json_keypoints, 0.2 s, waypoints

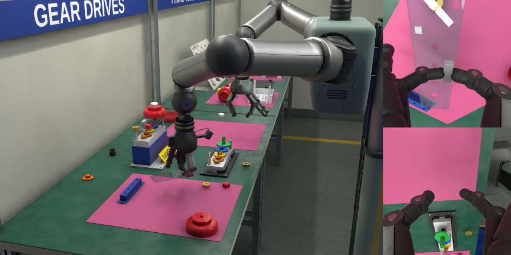R 396 -250 121, 0 0 -100, -100 0 0, 37, tips 0 -29 145, 23 102 130, 0 26 147, -23 101 131. L 479 281 74, 0 0 -100, -64 77 0, 7, tips 0 14 128, 23 -81 144, 0 -11 130, -23 -87 141. Base. Camera 115 1469 642, 26 -91 -32, -96 -27 -1
{"right": {"points": [396.3, -249.9, 241.3, 424.9, -250.1, 121.3, 367.8, -249.9, 121.3], "thumb": [0.0, -28.5, 144.8], "index": [23.0, 101.6, 130.1], "middle": [0.0, 26.3, 146.7], "ring": [-23.0, 101.0, 130.7]}, "left": {"points": [478.4, 280.6, 193.6, 470.1, 291.6, 73.6, 487.4, 270.7, 73.6], "thumb": [0.0, 14.2, 128.2], "index": [23.0, -80.7, 144.4], "middle": [0.0, -10.6, 130.3], "ring": [-23.0, -87.1, 141.2]}, "base": [0.0, 0.0, 0.000]}

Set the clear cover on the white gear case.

{"right": {"points": [396.2, -249.7, 241.4, 424.9, -250.0, 121.4, 367.6, -249.7, 121.4], "thumb": [0.0, -27.9, 144.7], "index": [23.0, 103.1, 129.5], "middle": [0.0, 26.8, 146.8], "ring": [-23.0, 103.2, 128.5]}, "left": {"points": [475.8, 261.4, 198.8, 471.0, 270.4, 78.8, 481.2, 253.2, 78.8], "thumb": [0.0, 10.8, 125.5], "index": [23.0, -80.7, 143.4], "middle": [0.0, -2.7, 126.2], "ring": [-23.0, -87.0, 141.3]}}
